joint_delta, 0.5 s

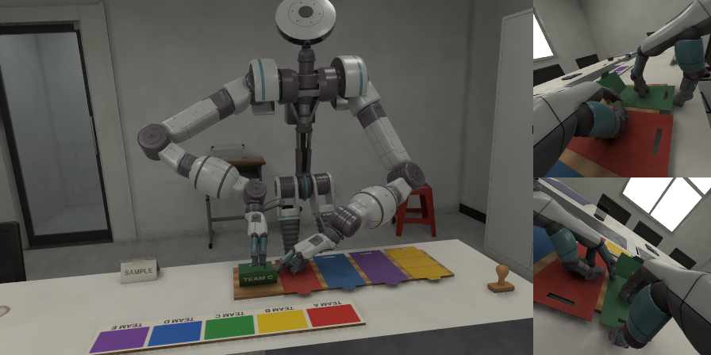R joints 37 67 -83 127 -15 -68 103, 432 -292 29, 19 -4 -98, 96 -20 19, 59, tips 21 18 153, 30 97 155, 6 97 154. L joints 35 21 -64 92 56 -33 -4, 496 -197 -7, -13 -42 -90, -58 77 -28, 0, tips 44 -96 117, 39 -137 149, 7 -50 81. Torso joints 556. Base. Camera 1549 -427 564, -97 15 -21, 16 99 -6

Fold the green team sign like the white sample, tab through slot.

R450480474482255428599499t501501500i500500500m500500500 L504495501498485480514500t500500500i498510504m500500500 T498 B500500500
